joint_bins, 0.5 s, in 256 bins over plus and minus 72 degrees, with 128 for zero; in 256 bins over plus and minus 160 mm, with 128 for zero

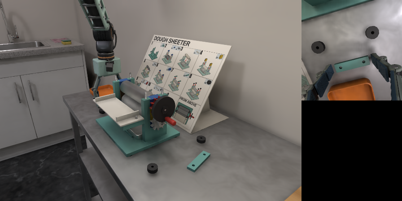R joints -31 60 17 77 -20 46 -37, 476 397 817, 0 1 -100, -100 -2 0, 98. Torso joints 387. Base. Camera 186 -389 1171, 49 78 -40, 84 -54 -2

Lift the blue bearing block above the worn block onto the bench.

129 123 129 130 129 131 127 180 128 128 128 128
